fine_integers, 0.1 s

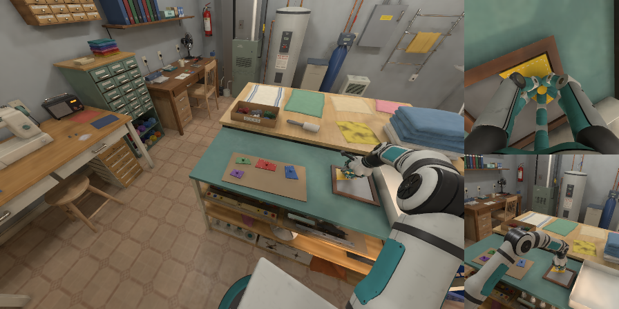R 787 -15 37, 32 14 -94, 45 -89 2, 12, tips 0 -13 146, 12 -4 147, 8 12 146, -8 12 146, -13 -4 146. Base. Camera 12 230 702, 59 38 -71, 54 -84 0
78746,-1474,3699,-29454,-7130,-5335,1172,0,-1277,14575,1227,-393,14678,839,1188,14624,-842,1151,14623,-1292,-402,14627,0,0,0

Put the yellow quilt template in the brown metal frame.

78867,-1278,3597,-29452,-7132,-5338,17,0,-145,13897,-652,197,13490,-252,-275,13535,177,-258,13607,420,278,13522,6,-5,0
